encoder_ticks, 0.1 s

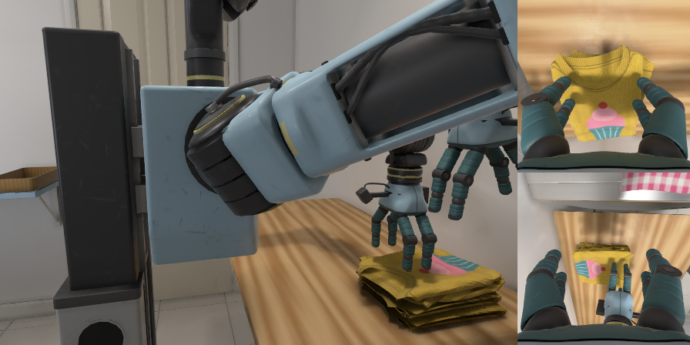R joints 126 50 -105 114 -71 89 61, 437 -176 1021, 14 0 -99, -99 -1 -14, 112, tips 19 -66 131, 19 66 131, -19 66 131, -19 -66 131. L joints 113 6 -112 95 -68 70 166, 408 -42 886, 0 0 -100, 7 100 0, 89, tips 18 53 131, 19 -52 131, -19 -52 132, -19 53 131. Torso joints 615. Base. Camera 5 -548 1140, 24 96 -17, 97 -24 0
3482,2617,848,3340,1237,3059,2737,112,19,-66,131,19,66,131,-19,66,131,-19,-66,131,3329,2120,775,3123,1274,2848,3934,89,18,53,131,19,-52,131,-19,-52,132,-19,53,131,615,0,0,2048

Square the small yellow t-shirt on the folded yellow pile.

3482,2617,848,3340,1237,3059,2737,112,19,-65,131,19,65,132,-19,65,131,-19,-67,131,3366,2145,805,3148,1304,2884,3936,98,18,57,131,19,-58,131,-19,-57,132,-19,58,131,615,0,0,2048
